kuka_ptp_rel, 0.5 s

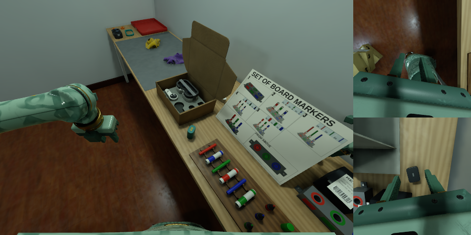R joints 58 76 -81 54 138 -67 -59, 406 -630 86, 23 20 -95, 67 -74 0, 58. L joints 77 59 -84 127 101 -102 100, 395 239 190, 13 0 -99, 1 -100 0, 35. Torso joints 373. Base. Head 0 50. Camera 131 0 625, 64 0 -77, 0 -100 0

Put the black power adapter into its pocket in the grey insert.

R: PTP_REL {A1 -4.96, A2 -6.68, A3 1.42, A4 -9.63, A5 2.97, A6 2.26, A7 -6.81}
L: PTP_REL {A1 -0.01, A2 0.05, A3 0.00, A4 0.06, A5 -0.02, A6 0.02, A7 0.01}
